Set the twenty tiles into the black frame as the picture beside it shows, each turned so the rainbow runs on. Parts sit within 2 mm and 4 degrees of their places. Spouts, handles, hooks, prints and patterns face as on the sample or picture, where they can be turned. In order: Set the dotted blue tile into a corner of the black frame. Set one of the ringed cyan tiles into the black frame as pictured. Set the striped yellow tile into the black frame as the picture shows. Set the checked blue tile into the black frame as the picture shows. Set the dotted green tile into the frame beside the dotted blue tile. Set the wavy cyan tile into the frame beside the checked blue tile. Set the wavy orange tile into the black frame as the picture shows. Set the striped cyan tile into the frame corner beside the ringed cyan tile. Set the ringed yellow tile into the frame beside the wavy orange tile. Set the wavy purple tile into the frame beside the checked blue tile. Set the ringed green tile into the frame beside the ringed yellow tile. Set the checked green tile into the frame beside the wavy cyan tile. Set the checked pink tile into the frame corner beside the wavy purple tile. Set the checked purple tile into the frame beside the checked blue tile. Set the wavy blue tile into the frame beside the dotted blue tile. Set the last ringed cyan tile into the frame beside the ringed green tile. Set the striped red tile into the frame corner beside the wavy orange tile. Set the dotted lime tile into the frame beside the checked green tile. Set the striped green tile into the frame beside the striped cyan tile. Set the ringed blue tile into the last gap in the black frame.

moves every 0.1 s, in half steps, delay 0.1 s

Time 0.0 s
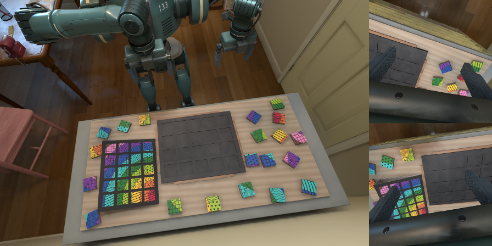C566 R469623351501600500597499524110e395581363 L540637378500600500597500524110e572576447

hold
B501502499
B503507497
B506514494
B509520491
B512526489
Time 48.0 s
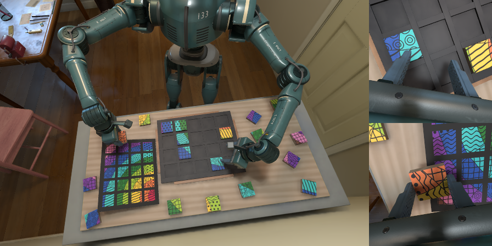C566 R426679315499600500526500403054e396611383 L541691299454587518535500594064e596635357

R622500532502504498500 L590500460500448504500
R620500533500504498500 L590500460500448504500
R622502532500506500500e553486470 L592500457498448504500e535492528
R622500530 L590500460498448504500
R622500532500504500500 L590500460498448504500
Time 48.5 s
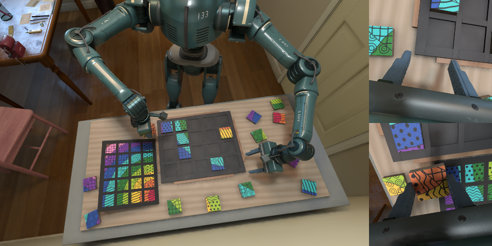C566 R458680323500600500522500402053e406609376 L565691288448585494489500599064e606635364

R620500533500504498500 L590502460498448504500
R620500533500506498500 L590500458498448504500
R620502531 L590500458496448504500
R620508531500504500500 L590500460496448504500
R620516531500504500500e599506483 L592500459496448502500
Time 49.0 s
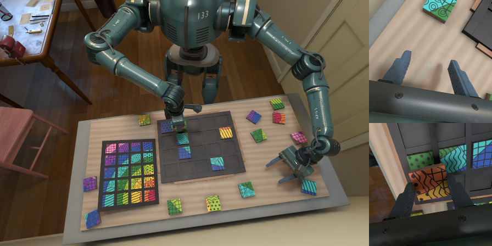C566 R490680332500600500518500402053e426608368 L589691278453583469444500583064e611635368

R616526531500504500500 L590500458496446502500
R604538526500504498500 L588500458496448502500
R585546523498504498500 L584504460496448502500
R558544516 L573508466496452500500
R535538508500502500500 L555512474496462500500
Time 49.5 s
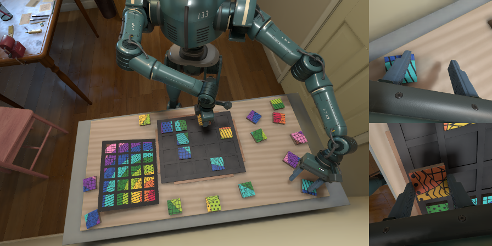C566 R518687339500600500514500401054e450613365 L613692268471581449412499548064e610635367

R514528502 L536516484498474500500
R504518502 L519516490500484500500
R500508500 L507510495
R500504500
hold
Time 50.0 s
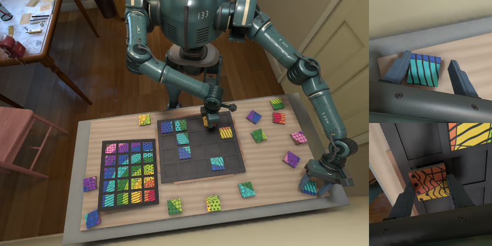C566 R523694341500600500513500401054e455617366 L621695264483580443404499528064e606637365

hold
hold
R500504500 L502504504498496500500
R500508500 L507508509498494500500
R500510500 L512510513500492500500
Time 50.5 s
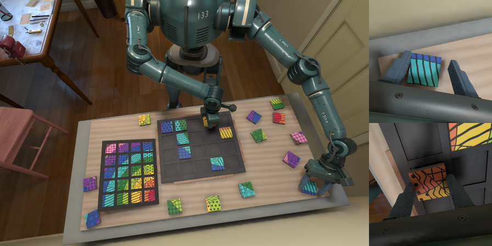C566 R523695341500600500513500401054e455617366 L622696264484580442404500527064e607637365

R500510500 L509508509500492500500
R500510500 L505514506
R500510500 L502518502
L500514500
L500506500
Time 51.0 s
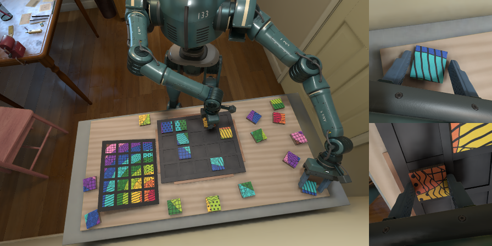C566 R523697341500600500513500401054e456619366 L623699266486580441403500523064e610638368

hold
hold
R500502500500500500510 L500500500502500500485
R500502500500500500503
L500500500500500500500
hold
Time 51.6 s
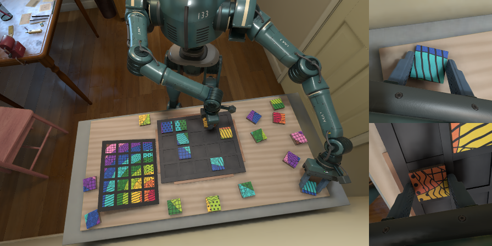C566 R523698341500600500513500401057e455619365 L623699266486580442403500523054e609638367

R500498500 L500498500
R500488500 L500490500
R498478500 L500478500
R492470501500494500500 L496468502
R482468500500486500507 L488462503500498500500
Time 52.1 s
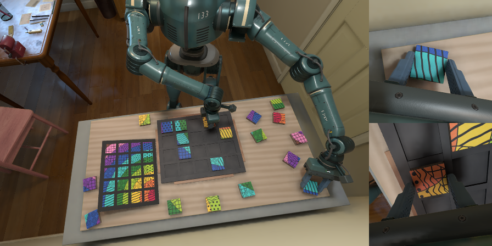C566 R522695341500600500513500401057e455618365 L624696266486580442403500522054e610637368

R462476502502474498500 L473464509500494500500
R442484505502462496500 L451468516500492500500
R422494505501454494500 L427480526500490500500e534468536
R410498506503448494500e404490507 L405488533500486500500
R402500507506446495500e405496511 L394496538500484502500
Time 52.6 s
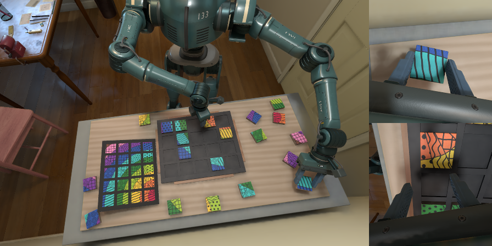C566 R509690341503600501543499410064e441614365 L611689270491580441401501516054e617630375

R400498507506446495500e405500517 L387496537500486502500
R398502510506444495500e408506523 L388502539500486502500
R398502508506444497500e413506528 L385500537500484502500
R398500508506444497500e421502531 L385500537500484502500
R398500508506444497500 L387498537500484500500
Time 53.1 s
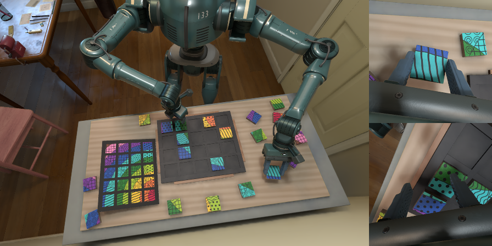C566 R482690343505600507581500441064e416614370 L582688279499580440400500502054e619626376

R398500508506444497500 L387500537500486500500
R400500507506446499500 L391500534500486502500
R402502507508446499500 L401504533500486502500
R404506507508446499500 L417506528500486500500
R414512506506448499500 L438516519500490500500
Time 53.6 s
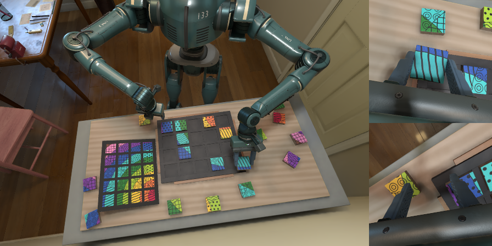C566 R456690345502599514599500487064e398615380 L554689288506580440401500490054e610628366

R430518506504454502500 L461526512500492500500
R456520503504466502500 L483528508
R474518501502480502500 L494520503
R488512501 L500512500
R496506500500498500500
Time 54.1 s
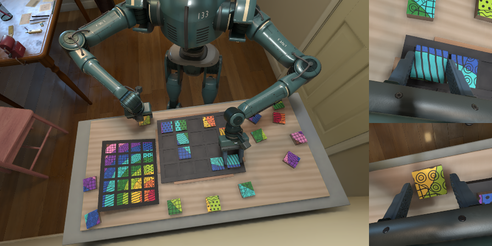C566 R442695346497598517598500517064e391618385 L547694291509580441401500485054e603632361

L500502500
hold
hold
hold
R500508498 L504502500
R498514496 L508506499
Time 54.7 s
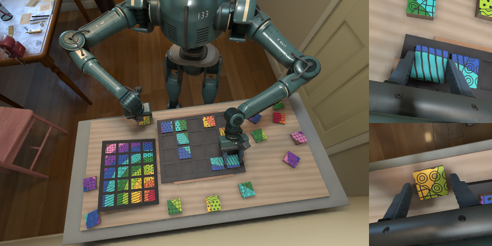C566 R442695346497598517598500518064e391618386 L547695291509580441401500485054e603632361

R498520496e507502493 L506508499500498500500
R500518496 L502506500
R502512498 L500506500
R500508500 L500508500
L500508500
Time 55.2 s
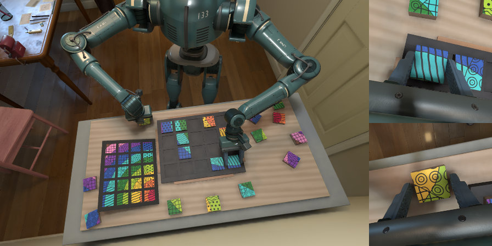C566 R442699345497598517598500518064e392619385 L548696290510580441401500484054e603633361

L500510500
hold
hold
hold
L500500500
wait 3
R500500500500500500485 L500500500500500500510
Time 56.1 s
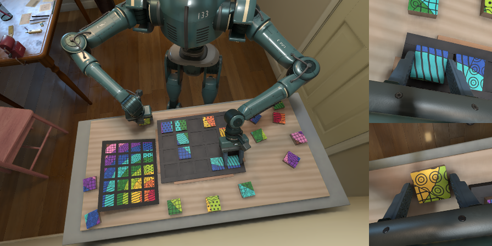C566 R442699345497598517598500518064e392620385 L548697290510580441401500484054e603633361

L500500500500500500503
hold
hold
R500496500 L500498500
R500486500 L500490500
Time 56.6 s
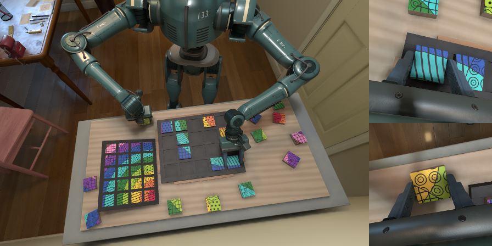C566 R442699345497598517598500518053e392620385 L548697290510580441401500484057e603633361

R502474500 L502480500500504500500
R506464499500504500500 L508474501502512500500
R518460496500512500500 L518474502508524499507
R539458490500526500500 L534482502514542498500
R559464485500538500500 L549494503518558498500e551470544
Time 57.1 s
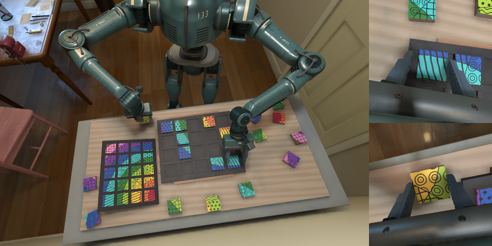C566 R444691345498599517599500512053e392617385 L550692291503582443400501496063e607630364

R576478481500546500500 L561500503518564498500e547472545
R586488478500548500500 L563500503518566496500
R594496475500550500500 L563500503515566492500
R600500473500552500500e568496460 L565500505515568490500
R606500472498556500500 L569500504517572486500
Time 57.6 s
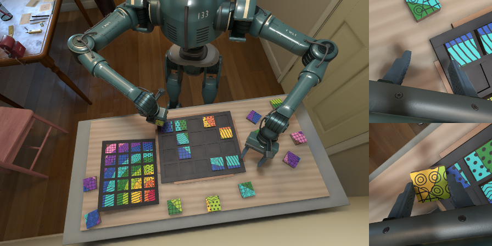C566 R466687339505598517595500470053e404615376 L566691291478590462414500551064e617625373

R613500471498560500500 L575500506516578484500
R621500470498562500500 L577502505514582482500
R623500468498564500500 L579502505512582481500
R621500466498564498500 L579500505507582477500
R621502466498564498500 L581498505505582475500
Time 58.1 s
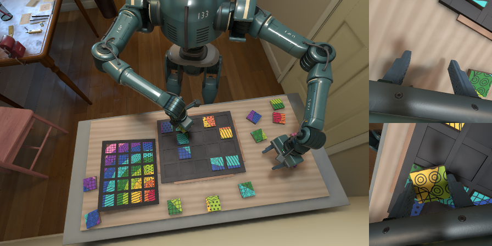C566 R496687332512599512566501425053e426616367 L586691293475596491467500594064e614626371

R615504469498562500500 L581500503501582476500
R606508474498560500500 L579502503499582476500
R584516478498552498500 L573508504498580478500
R555526484498538498500 L563514503494574481500
R529528489498524500500 L549522503494560485500
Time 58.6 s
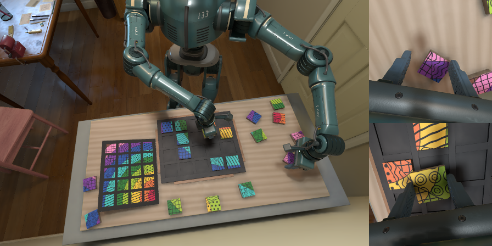C566 R523689325517598504520500402053e452619365 L606692294493600503538500592064e610626367

R513524494 L530522503495540491500
R504516498500502500500 L516516500497522494500
R498510500 L506508499498510496500
R498504500
hold
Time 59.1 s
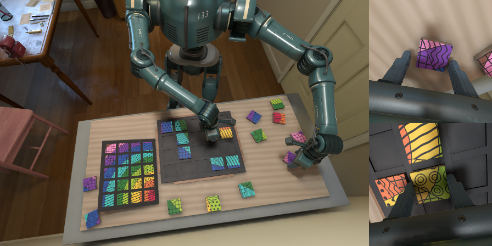C566 R526694324517598502513500401053e457623366 L612696295500600500561500579064e612627368

L500502500
hold
hold
R498504498 L500502502
R498510498 L501506506
R498512498 L503508506
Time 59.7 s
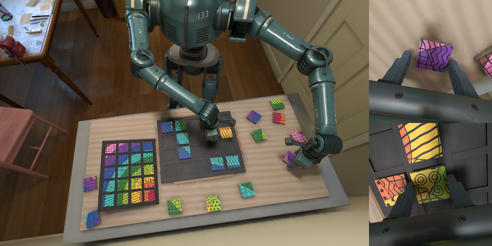C566 R526694324517598502513500401053e457623366 L612697295500600500561500579064e612627368

R500510498 L503508506
R500508500 L502514504
R500508500 L500520502
R500508500 L500514498
hold
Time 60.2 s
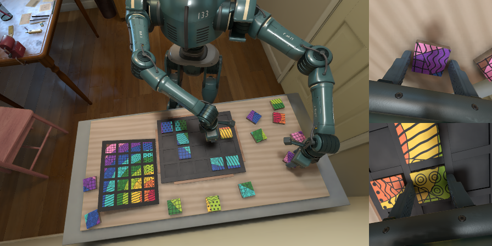C566 R525697324517598502513500401054e457624366 L612700296501600500561500579064e612628369

L500500500
hold
R500504500498500500510 L500500500500500500485
R500504500498500500503
hold
hold
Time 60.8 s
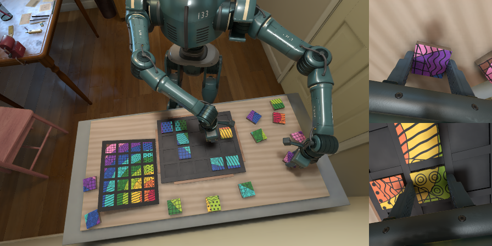C566 R525697324518598502513500401053e457625366 L612700296501600500561500579054e612629369

R500502500
R500492500e504488502 L500490500e502500500
R500482500 L500478500e502482500
R494468501 L496466500500498500500e504480504
R484464504500502502507 L488460499e505480506
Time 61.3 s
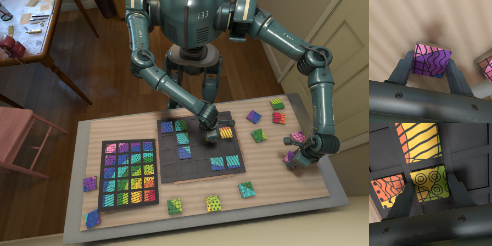C566 R525696324518598502513500401056e457622366 L612699296501600500561500579054e613627369

R469466508 L470460501500494500500
R453470513500500502500 L448460502500488500500
R434480520500500504500 L418472503500484500500
R424484521 L396484504500482500500
R420486521500500504500 L384496505500480500500
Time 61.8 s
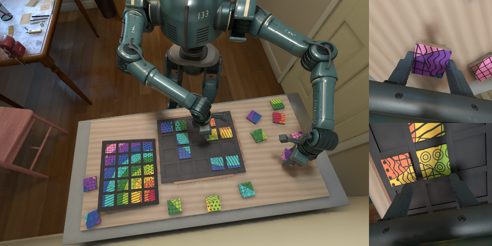C566 R516688326516599502513500401063e446615365 L601689296500600500555500584054e613623369

R418486523500500504500 L380500506500480502500
R418486523500500504500 L376500506500480502500
R416488524500500504500 L376500504500480502500e458494463
R416488524500500504500 L376500504500480500500
R418486523500500504500 L378500504498480500500
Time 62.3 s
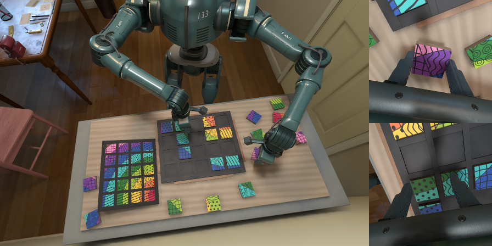C566 R494684332513599501512499401063e425608368 L570688297500600500539500592054e605623362

R418486521500500504500 L378500506498480500500
R418486521500500504500e436478535 L378500504498478502500
R416488524500500504500 L378500504500478502500
R416486524501500506500 L378500504500480500500e417498463
R416486524 L378498504498480500500e412494468
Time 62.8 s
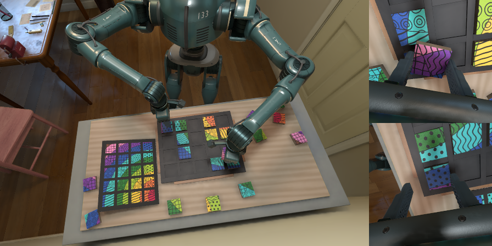C566 R473680338510600501512499401063e407603377 L538689298500600500521500598054e588623352

R418486523500500504500 L376498504498480500500
R418488523500500504500 L376500504500480500500
R418488521500500504500 L378500504500480500500
R416488524500500504500 L377500502498480502500
R416486524500500504500 L379500502496480502500
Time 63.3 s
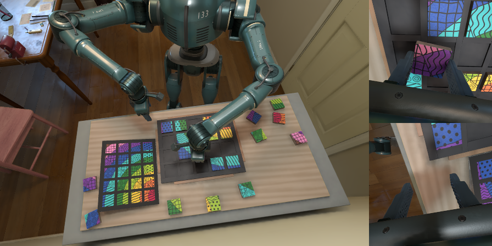C566 R451677344506600500512500401063e391601389 L505688299501600501503499600054e562623345

R418486523500500504500 L392504502498482500500
R420488523500500504500e460498559 L406510503498484500500
R422490521501500506500 L432520502498486502500
R426492520 L458528501498490502500
R440496517500500504500 L482526498
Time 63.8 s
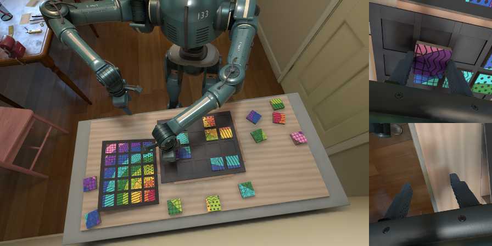C566 R429674350502600500512500401063e379602405 L479691300500600501487499599054e535627349

R455498513 L494520499
R473500507 L500512498
R486500504500500502500
R494500501
L500500500
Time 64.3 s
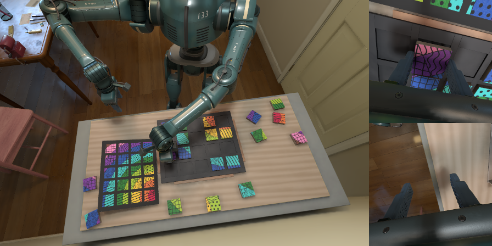C566 R419673353501600500512500401063e375604413 L477696300500600500485500599054e530629350

hold
hold
L500506502
L498512502
L498514502
L500512500
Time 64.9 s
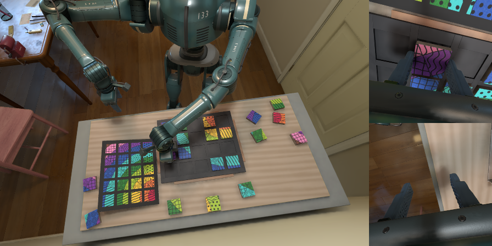C566 R418673353500600500512500401063e375604413 L476697300500600500485500599054e530630350

L500510500
L500508500
hold
L500504500
hold
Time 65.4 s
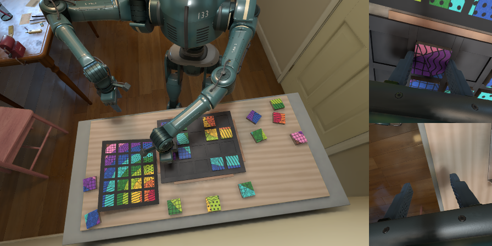C566 R419673353500600500513500401063e375604413 L476699300500600500485500599054e530631351

hold
L500500500
hold
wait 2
L500500500500500500510
L500500500500500500503
